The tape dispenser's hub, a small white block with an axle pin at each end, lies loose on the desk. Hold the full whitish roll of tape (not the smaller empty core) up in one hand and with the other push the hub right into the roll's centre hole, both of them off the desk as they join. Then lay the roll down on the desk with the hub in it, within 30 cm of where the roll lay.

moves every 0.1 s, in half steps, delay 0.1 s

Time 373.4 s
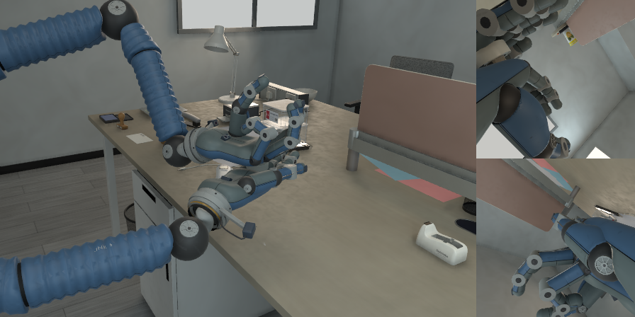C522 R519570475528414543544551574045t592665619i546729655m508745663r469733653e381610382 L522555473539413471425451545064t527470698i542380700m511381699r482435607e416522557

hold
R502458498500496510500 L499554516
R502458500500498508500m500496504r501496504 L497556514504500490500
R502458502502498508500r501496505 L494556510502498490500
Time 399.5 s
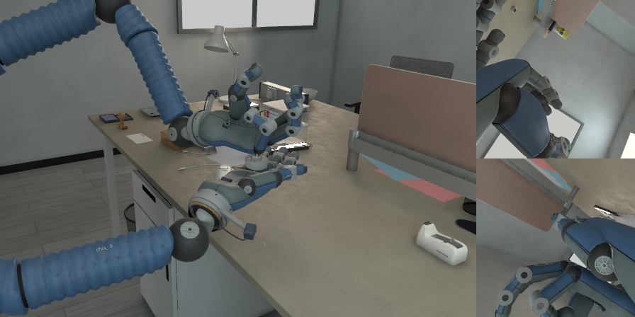C522 R519571475527414544543552574045t592665619i546729654m508744662r469731655e381610381 L519547465527420446418452530063t527470698i542380700m511380699r482436607e412510555

L518502535461496524500
L515500529465498522500
L511500521473498517500
L505496514
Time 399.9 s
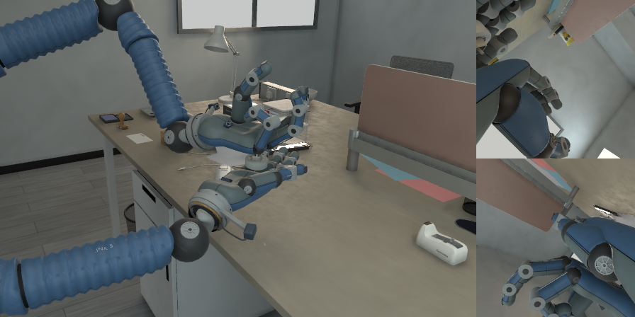C522 R519571475527414544543551574045t592665619i546729654m508744662r469731655e381610381 L524548472539415466424449540063t527470698i542380700m511380699r482436607e413516558

hold
L498496500
hold
L498496498500500500500
hold
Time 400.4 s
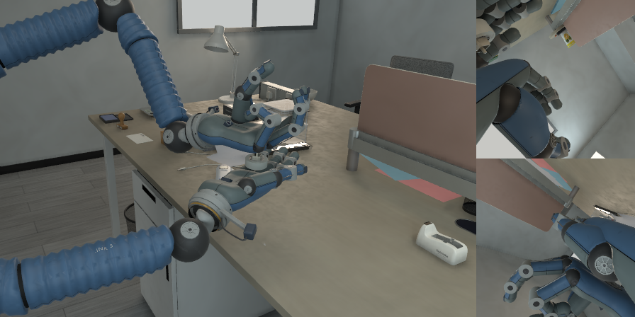C522 R519571475527414544543551574045t592665619i546729654m508744662r469731655e381610381 L525548473542414470425448542063t527470698i542380700m511380699r482436607e412517560

L496500498
L496510498
L496518498500502500500
L496522498i500499500
L496520498
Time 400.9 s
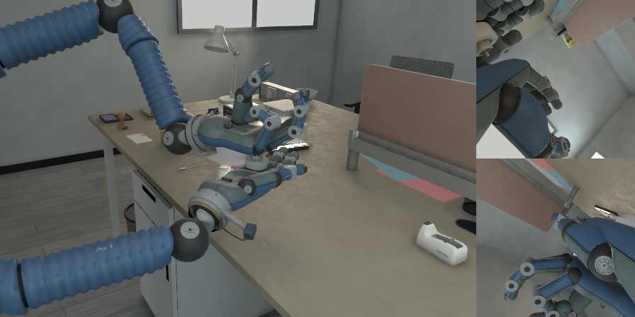C522 R519571475527414544543551574045t592665619i546729654m508744662r469731655e381610381 L524550473542415470426448542063t527470698i542380700m511380699r482436607e413518559

L496516498500500500500
R496490498 L496518500498500500500
R496484498502502502500 L494526500498500496500
R496480500 L494530502496500494500
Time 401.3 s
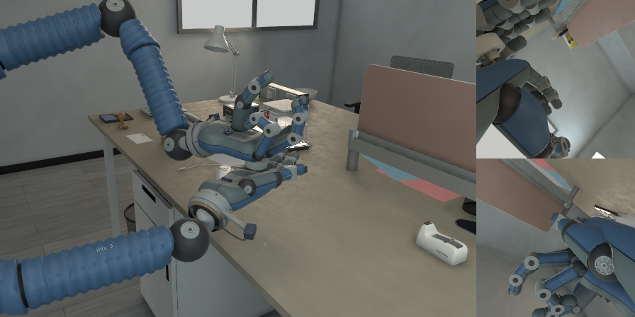C522 R519571475527414544543551574045t592665619i546729654m508744662r469731655e381610381 L524553474542414470426449543064t527470698i542380700m511380699r482436607e414520559

R496478502504500504500 L494530502i500501500
R496472502 L494528500496500494500
R496466504506498504500 L492528500
R496462504r500499502 L492532502496500492500
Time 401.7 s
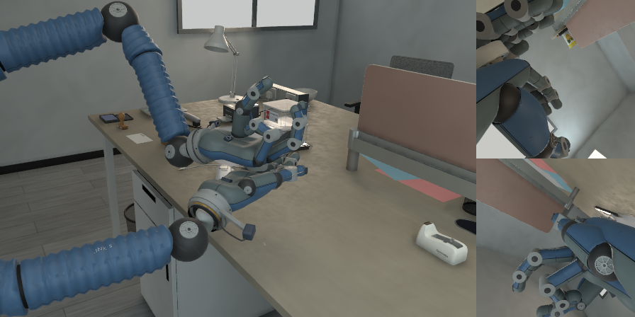C522 R519571474529415543543552574045t592665619i546729654m508745661r469732654e381610381 L524556474540413471425450544064t527470698i542380700m511380699r482436607e416523558

R496460506m500499502r500498503 L492536502
R496458506508500506500r500497504 L494542502494500492500
R496454506m500498503r500496505 L494546502494500492500
Rm500497504r500495505 L492548502494500490500
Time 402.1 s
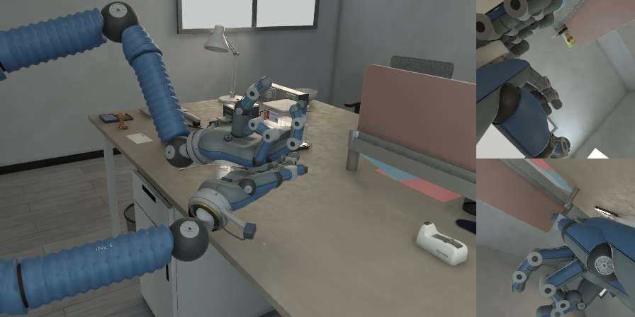C522 R519571475528415544543552574046t592665619i546729654m508747660r469734652e381610381 L524556474540413471425451544063t527470698i542380700m511380699r482436607e416523558

R498454506m500496505r500495506
L494548504
Rm499496505r500496505 L496548504
Rm499496505r500495506
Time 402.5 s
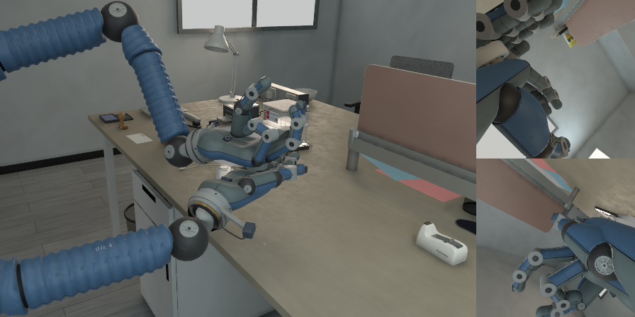C522 R519571475528415544544552573046t592665619i546729654m508746661r469733653e381610381 L523556474540413470425451544063t527470698i542380700m511380699r482436607e415523558

Rm499495505
Rr500495506
Rm500496504
Rm500497504
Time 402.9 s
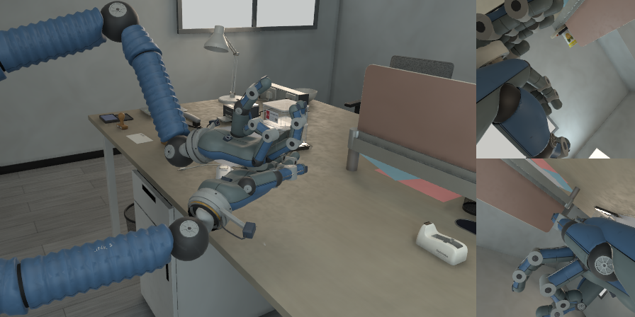C522 R519571475528414544544552573045t592665619i546729654m507743663r469732655e381610381 L523556474540413470425451543063t527470698i542380700m511380699r482436607e415523558

hold
Rm500498503
hold
hold
hold
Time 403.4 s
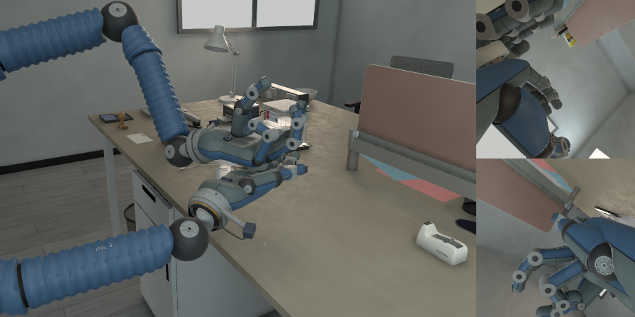C522 R519571475528415544544552573045t592665619i546729654m508745662r469731655e381610381 L523556474540413470425451544063t527470698i542380700m511380699r482436607e415523558

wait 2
R498456502508498510500 L498550508493500488500
R496456500506498510500 L500550510497502488500
R496456500505496512500 L501550514499502486500
R496456498 L503548516
L503548518499502484500
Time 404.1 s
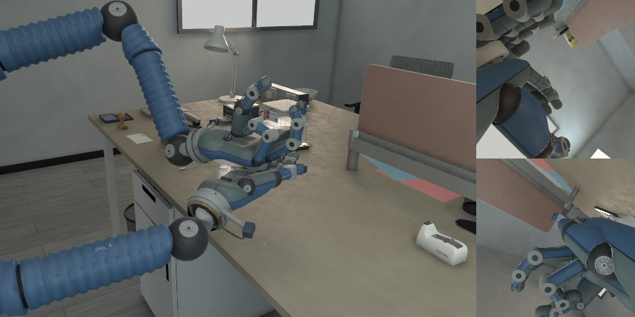C522 R519571475527415544544552573045t592665619i546729654m508745662r469731655e381610381 L523556473540414469425450544063t527470698i542380700m511380699r482436607e415523558

Li499499500
R500458500r500495506 L501550514497502484500
R502456502507498512500 L499550512497500484500
R502456504506498510500 L496550508495498486500
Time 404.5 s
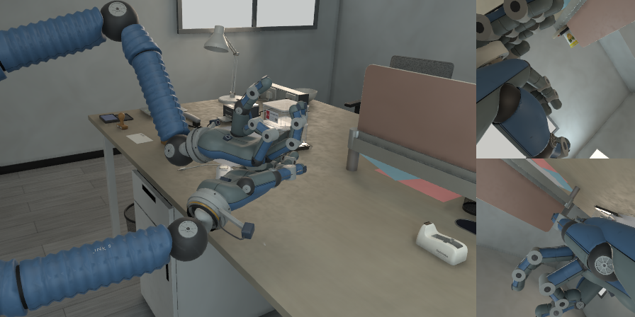C522 R519571475528414544544552574045t592665619i546729654m508745662r469732654e381611381 L524556474540414470426450544064t527470698i541380700m511380699r482436607e415523559

R502456506508498510500 L496550504491498488500i501500500
R502454510510498508500r500495506 L494548500490498490500
R503454512512500507500r500495506 L492548494488498491500
R501452514512500505500 L490548492486498491500
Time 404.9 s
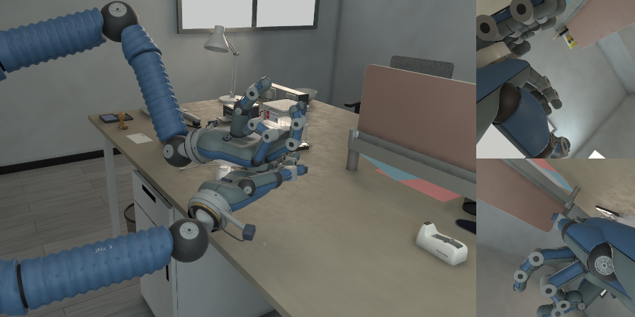C522 R519571474527414543544551574045t592665619i546729654m508744663r470730657e381610382 L523556474541414472425450544064t527470698i542380700m511380699r482436607e415523558

R501452516514502505500 L490548490484498493500i500501500
Rm500498502r500498503
Rr500498502
R498448510m500499501 L492546494486498495500
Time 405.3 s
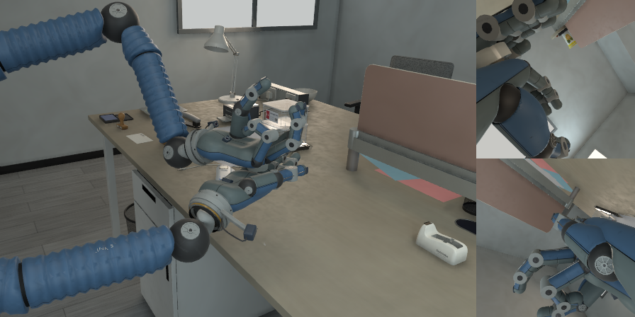C522 R520571475528414543544552574044t592665619i546729654m508743664r470730657e381610382 L523556474540413471425451543063t527470698i542381700m511380699r482436607e416524558

R496448508512500505500m501500500r499498502 L494546496486498493500
R496448506510500506500m500500499r499499501 L496546500488500493500
R496452504508500508500r499499501 L498546504492500490500
R496454502506500510500 L498548508494502490500
